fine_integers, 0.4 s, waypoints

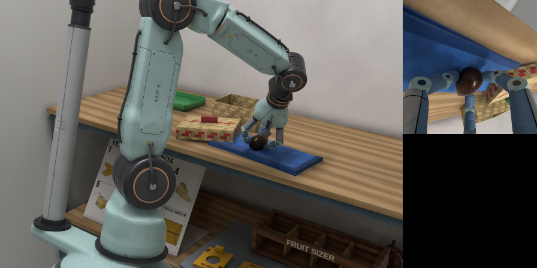R 380 -72 40, 27 42 -87, 6 89 45, 42, tips 0 -29 146, 25 16 146, -25 14 146. Base. Camera -813 -689 536, 78 53 -34, 57 -82 4
38046,-7159,3954,1798,28127,6531,4232,0,-2909,14627,2515,1579,14597,-2490,1428,14633,0,0,0

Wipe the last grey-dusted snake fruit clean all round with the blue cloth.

39143,-7926,3828,1843,31120,7038,2788,0,-1884,14295,1163,727,14095,-1075,617,14112,4,17,3
